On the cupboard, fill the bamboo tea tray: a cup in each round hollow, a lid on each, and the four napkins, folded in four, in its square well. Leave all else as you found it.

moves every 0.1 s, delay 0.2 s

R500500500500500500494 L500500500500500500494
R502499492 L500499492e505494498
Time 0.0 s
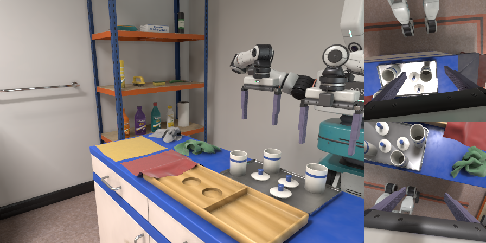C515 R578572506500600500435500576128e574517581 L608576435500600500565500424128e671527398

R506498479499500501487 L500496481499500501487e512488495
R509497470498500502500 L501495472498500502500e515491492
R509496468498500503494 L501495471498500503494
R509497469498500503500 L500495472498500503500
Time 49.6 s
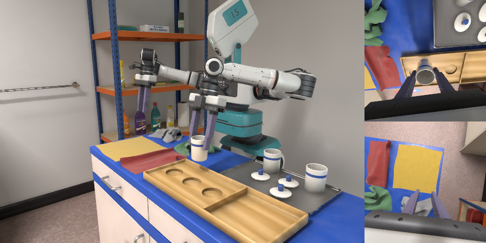C515 R453572563486599490440500580040e459524643 L512582459481597483567500425057e601533470

L470504498
L476504499
L482504500
L488505500
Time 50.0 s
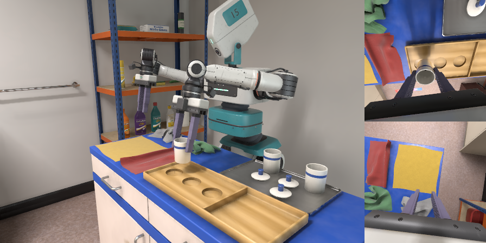C515 R453572563486599490440500580040e459524643 L499584458481597483567500425057e587533472

L493506500
L495508500
L496509500
L497510500
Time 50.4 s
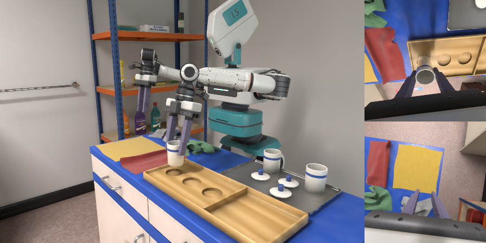C515 R453572563486599490440500580040e459524643 L494587458480597483567500425057e581533474

L498510500
L499506500
hold
hold
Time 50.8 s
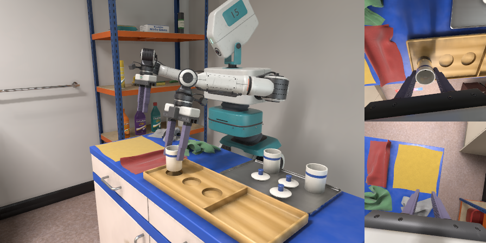C515 R453572563486599490440500580040e459524643 L493591458480597483567500425057e580535474

hold
L500501501500501500500
L500503501
L501504501
L501504501
L500504500
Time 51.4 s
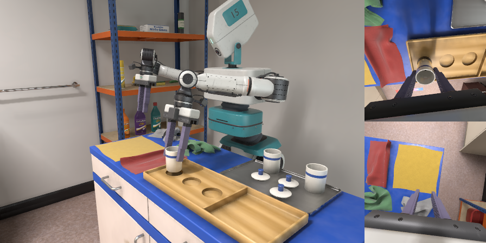C515 R453572563487599490440500580040e459524643 L493592459480597483566500425057e580536474

L500504500
L500504500
L500503500
L500503500
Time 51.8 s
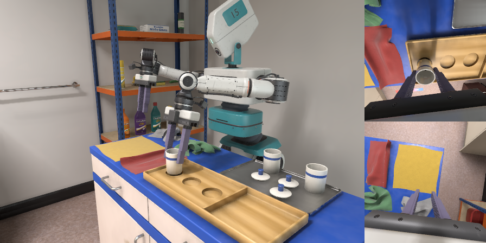C515 R453572563487599490440500580040e459524643 L493594459480597483566500425057e581537474

L500504500
L500504500
L500504500
L500504500
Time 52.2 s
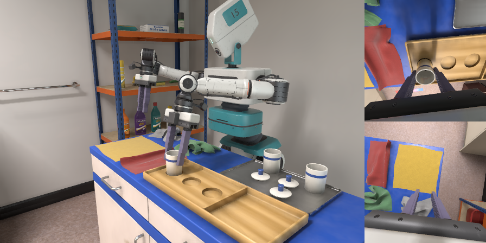C515 R453572563486599490440500580040e459524643 L493595459480597483566500425057e581537474

L500503500
L500503500
L500500500
hold
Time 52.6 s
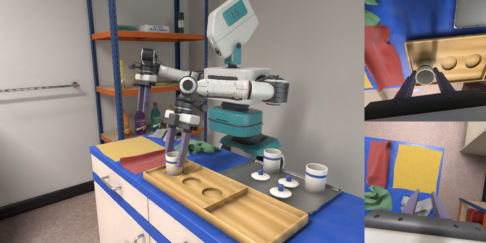C515 R453572563486599489440500580040e459524643 L493597459480596483566500425057e581538474

hold
hold
hold
hold
L500500500500500500517
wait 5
